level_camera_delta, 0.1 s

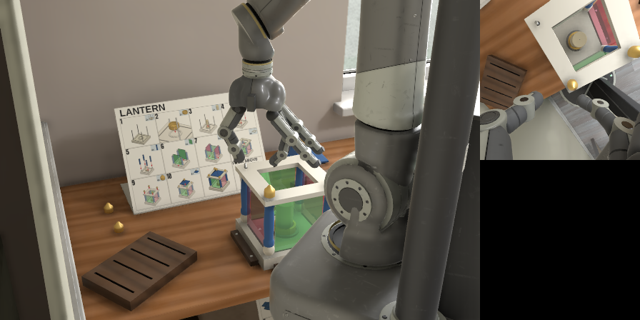R 31 522 1087, 0 100 0, 98 0 -22, 51, tips 0 -38 176, 30 125 157, 0 37 177, -30 123 159. Base. Camera 793, 0 44 90, 100 1 0

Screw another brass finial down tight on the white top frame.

R480491508500496500501t500499500i500500500m500501500r500502498 B500500501
